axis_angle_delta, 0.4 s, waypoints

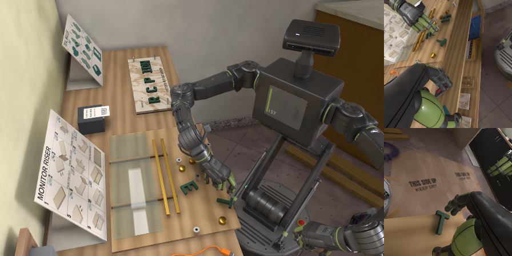R 483 -9 87, -1 0 -100, -31 95 0, 69, tips 15 5 124, 24 89 125, 7 90 125, -10 40 66, -21 39 59. L 490 348 111, -1 -1 -100, -1 100 -1, 50, tips 15 -14 124, 24 -79 125, 7 -79 125, -10 -40 66, -21 -39 60. Base. Camera 1097 417 984, -56 -51 -65, -68 73 1

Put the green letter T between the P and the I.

right position: 0.2 3.2 -2.0; rotation: 0.00 0.00 1.00 8.3; gripper: 7.0; thumb: 0.0 0.1 0.0; index: 0.0 0.0 0.0; middle: 0.0 0.0 0.0; ring: 0.0 0.0 0.0; little: 0.0 0.0 0.0
left position: 0.0 -0.1 0.1; rotation: -0.84 -0.55 -0.04 0.1; gripper: 5.0; thumb: 0.0 0.0 0.0; index: -0.1 -0.1 0.0; ring: 0.0 0.0 0.0; little: 0.0 0.0 0.0
base: 0.0 0.0 0.0
